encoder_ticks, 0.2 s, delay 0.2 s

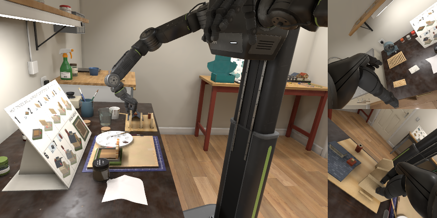R joints 60 48 -108 61 109 -78 -158, 372 -377 81, 0 0 -100, -97 26 0, 0, tips 13 32 105, 13 49 106, 5 37 56, -8 34 50, -18 34 45. L joints -58 81 78 131 79 -77 33, 399 374 486, 0 0 -100, -100 0 0, 81, tips 13 10 103, 18 -89 104, 3 -90 105, -11 -90 102, -24 -88 86. Torso joints 886. Base. Camera 667 704 478, -39 -87 -31, -92 39 7
2729,2595,819,2747,3285,1160,253,0,13,32,105,13,49,106,5,37,56,-8,34,50,-18,34,45,1389,2967,2934,3544,2950,1174,2428,81,13,10,103,18,-89,104,3,-90,105,-11,-90,102,-24,-88,86,886,0,0,2048

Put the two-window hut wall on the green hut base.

2812,2683,831,2904,3349,1155,452,0,13,40,103,14,42,104,5,37,56,-8,34,50,-18,34,45,1389,2968,2934,3543,2950,1174,2428,81,13,10,103,18,-89,104,3,-90,105,-11,-90,102,-24,-88,86,886,0,0,2048
